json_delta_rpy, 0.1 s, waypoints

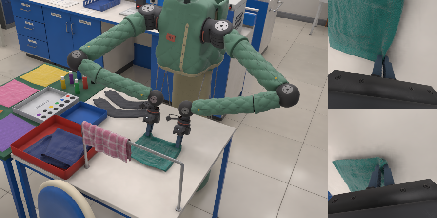R 594 74 27, 32 0 -95, -95 0 -32, 9. L 597 260 26, 33 0 -94, -94 2 -33, 5. Base. Camera 1940 863 1242, -74 -38 -56, -48 87 4

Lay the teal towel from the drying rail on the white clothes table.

{"right": {"position": {"x": -2.1, "y": -0.7, "z": -2.2}, "rotation": {"roll": 0.1, "pitch": 4.6, "yaw": 0.0}, "grip": 0.14}, "left": {"position": {"x": -2.9, "y": 0.6, "z": -1.4}, "rotation": {"roll": 0.1, "pitch": 5.1, "yaw": -1.0}, "grip": 0.14}, "base": {"forward": 0.4, "left": 0.1, "turn_left": 0.0}}
